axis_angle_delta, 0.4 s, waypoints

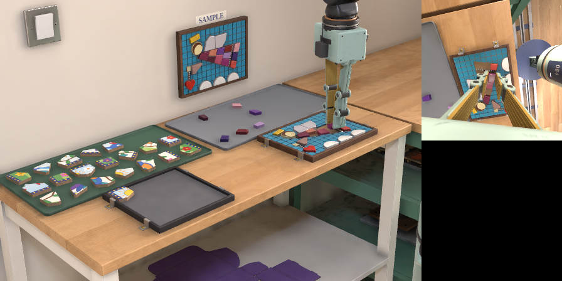R 501 -92 53, 0 0 -100, -95 30 0, 22. Camera -598 1236 723, 71 -58 -39, -64 -76 -2

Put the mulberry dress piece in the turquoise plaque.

position: -0.1 0.0 -0.9; rotation: -0.01 -0.07 -1.00 0.5; gripper: 1.8
